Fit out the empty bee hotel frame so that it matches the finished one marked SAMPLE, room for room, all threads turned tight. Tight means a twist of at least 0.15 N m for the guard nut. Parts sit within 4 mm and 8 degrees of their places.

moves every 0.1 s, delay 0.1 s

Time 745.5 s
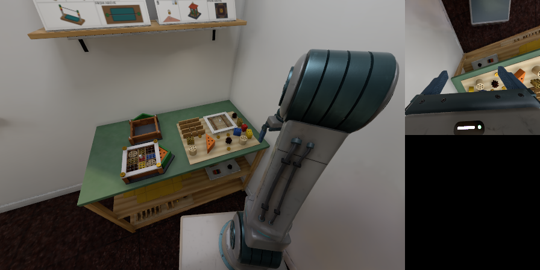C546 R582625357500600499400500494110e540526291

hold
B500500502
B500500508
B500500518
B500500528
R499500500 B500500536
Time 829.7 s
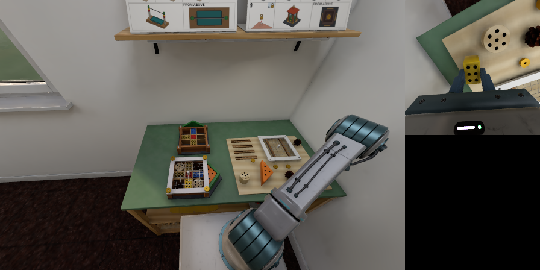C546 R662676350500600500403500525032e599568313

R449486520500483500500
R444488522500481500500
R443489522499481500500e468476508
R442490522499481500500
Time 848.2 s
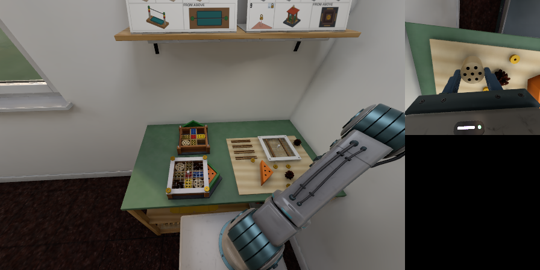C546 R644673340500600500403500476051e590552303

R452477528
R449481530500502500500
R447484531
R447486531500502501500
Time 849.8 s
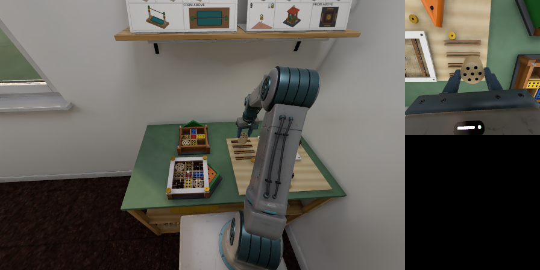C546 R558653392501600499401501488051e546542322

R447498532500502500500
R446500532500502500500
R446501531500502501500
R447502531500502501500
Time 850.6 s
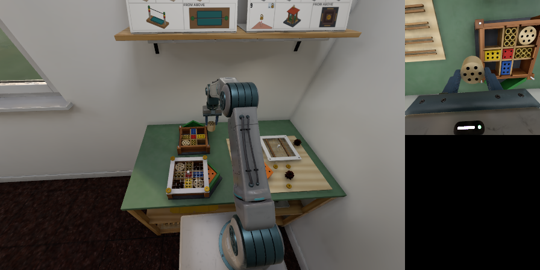C546 R512655420501600499400501494051e524560340

R469517519
R481517512
R490515506
R497509502
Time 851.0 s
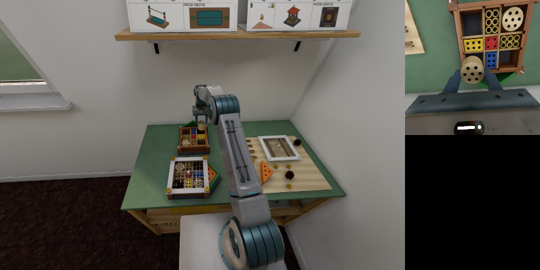C546 R498663428501600499400501495051e516575348

hold
hold
hold
hold
R500504499500501500500
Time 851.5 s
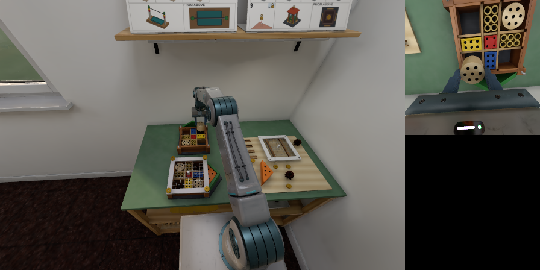C546 R497664429501600499400501495051e516576348

R499509499
R499511499
R500510500
R500509500
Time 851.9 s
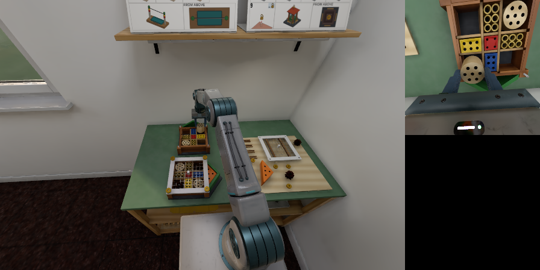C546 R497668428501600499400501496051e515577349

R500510500
R500513500
R501516500
R501516500
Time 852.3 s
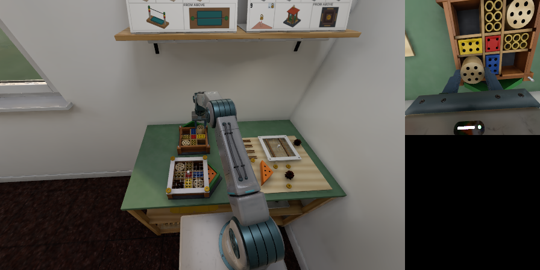C546 R497673428501600499400501496051e515579350

R500513500
R500508499
hold
hold
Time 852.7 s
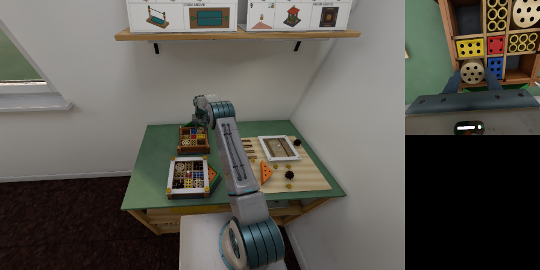C546 R497678428501600499400501496051e515582351

hold
R500500500500500500511
hold
hold
hold
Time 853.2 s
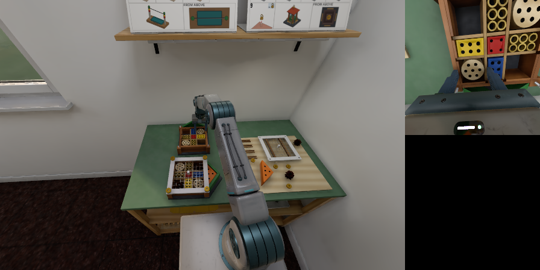C546 R497678428501600499400501496062e515582351

R501498499
R506493496500498500500
R513488492500496500500
R528487483500492500500
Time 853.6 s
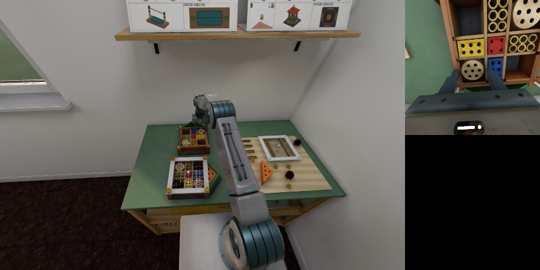C546 R499676427501600499400501494062e517578349

R541489474500487500500
R550492468501484500500
R553494466500484500500
R554495465500483500500
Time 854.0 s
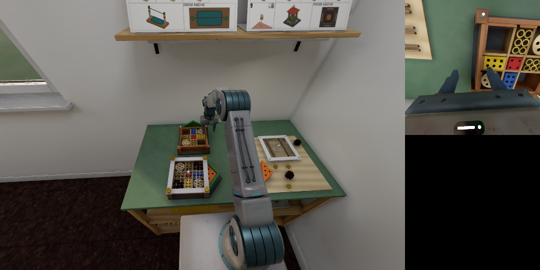C546 R516672416501600500403501475062e529562342

R555495466500483500500
R555496466500483500500
R555497466499484500500
R555498465499483500500
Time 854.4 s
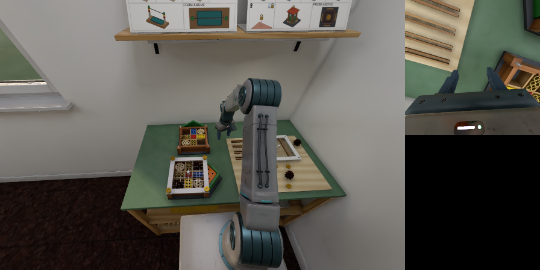C546 R537670402501600501411501454062e540554335

R556498465500483499500
R555499465500483499500
R555499465500483500500
R555500466500483500500
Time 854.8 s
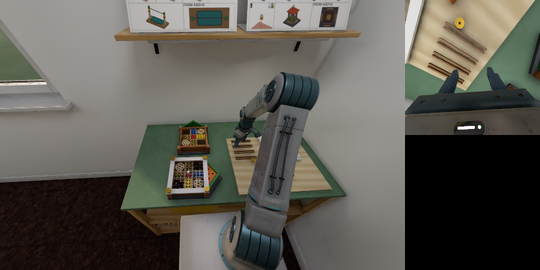C546 R561669387501600500426501433062e555547325

R555500465499484500500
R555501465499484500500
R555502465500483500500
R555503465500483500500
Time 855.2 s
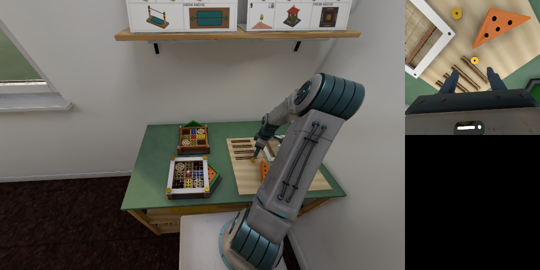C546 R587669370500600500447500415062e572545312

R555503466500483499500
R554505466500483499500
R551506467500485500500
R545507472500488500500
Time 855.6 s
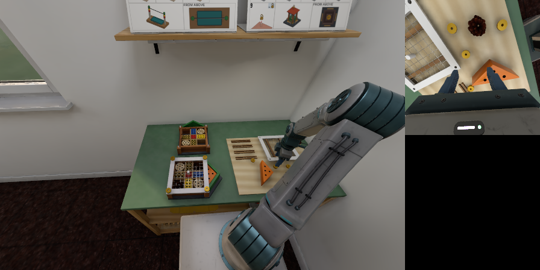C546 R610671355500600500470500405062e585546301

R537508477500492500500
R525510484499496499500
R515510491
R506507497
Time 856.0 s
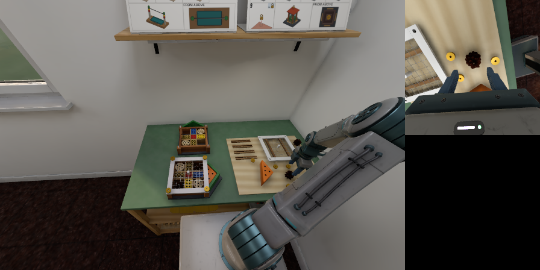C546 R623674346500600500480500402062e591549297

R502502499500500500500
R500500499
hold
R499501500
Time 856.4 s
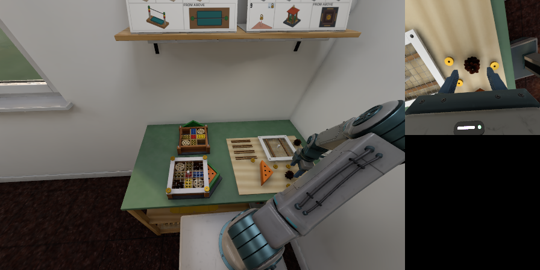C546 R625676345500600500480500402062e593551297

R499506501500501500500
R499511501500502501500
R499515501
R500515500
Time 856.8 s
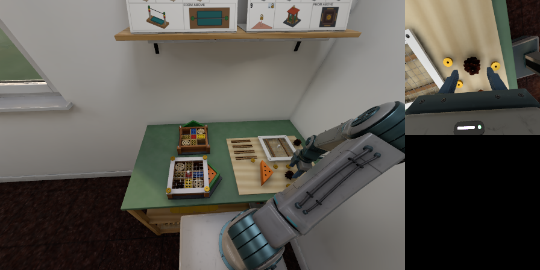C546 R624679345499600500478499402062e594552298

R499513500
R500510500
R500506500
hold
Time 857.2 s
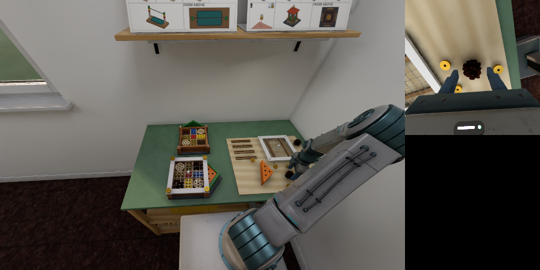C546 R624685345499600500478499402062e596556301

hold
hold
R500500500500500500466
hold
hold
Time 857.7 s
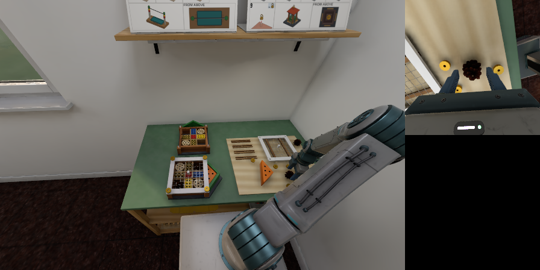C546 R624685346499600500478499402038e596556301

hold
R500495500
R500485500
R491476503500505500500
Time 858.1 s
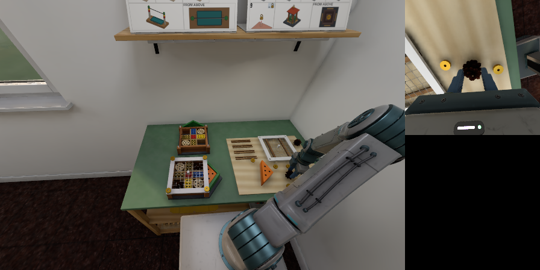C546 R624683345499600500478499402038e596555300

R475470510500513500500
R460471517500521500500
R450475522500526500500
R446480524500529501500
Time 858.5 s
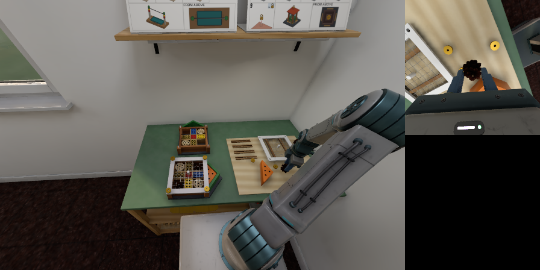C546 R612671351500600500456500410038e586546300

R444484524500531501500
R443486524500531501500
R443487525500531501500
R443488525500531501500
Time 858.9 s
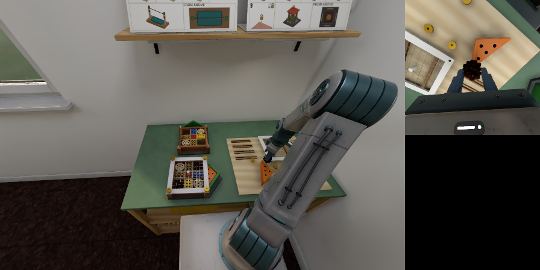C546 R585664363499600501418500443038e564539308

R443490525500531500500
R443491525500531500500
R443492525500532501500
R443493525500532501500
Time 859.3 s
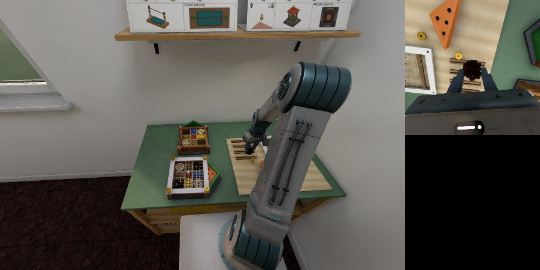C546 R564660373500600501402500480038e552537312

R442494525500532501500
R442495525500531500500
R442497525500531500500
R442499525500532501500
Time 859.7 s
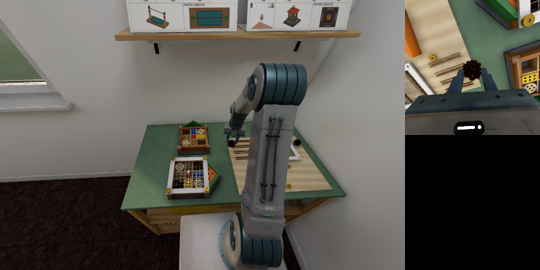C546 R539658384501600501404501527038e537538318

R442500524500532501500
R443502524500532500500
R445505524500531500500
R451510521500525500500
